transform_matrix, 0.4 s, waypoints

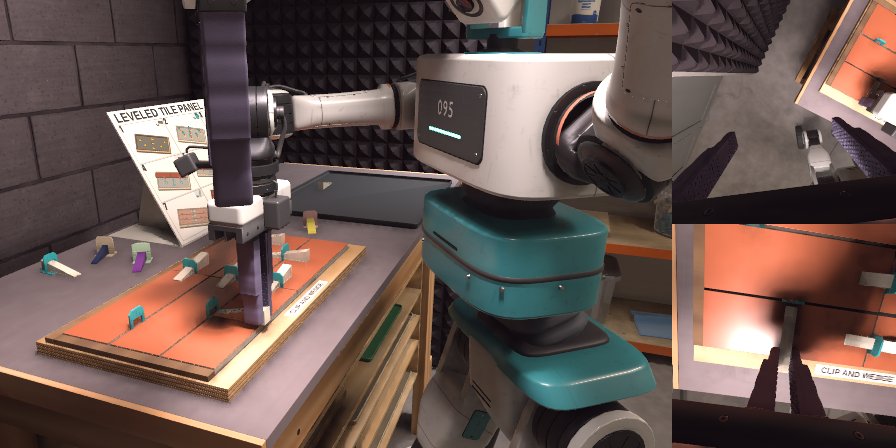R 420 36 949, 0 0 -100, -58 -81 0, 14. L 458 268 1192, 0 0 -100, 0 -100 0, 128. Base. Camera 475 685 1277, -23 -92 -31, -97 24 -1
right matrix: 0.814 -0.580 -0.001 0.420 -0.580 -0.814 -0.001 0.036 -0.001 0.002 -1.000 0.949; gripper: 0.014
left matrix: 1.000 0.002 0.001 0.458 0.002 -1.000 0.000 0.268 0.001 0.000 -1.000 1.192; gripper: 0.128
base: 0.000 0.000 0.000

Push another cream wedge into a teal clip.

right matrix: 0.809 -0.587 -0.001 0.427 -0.587 -0.809 -0.001 0.032 0.000 0.001 -1.000 0.949; gripper: 0.000
left matrix: 1.000 0.002 0.001 0.458 0.002 -1.000 0.000 0.267 0.001 0.000 -1.000 1.191
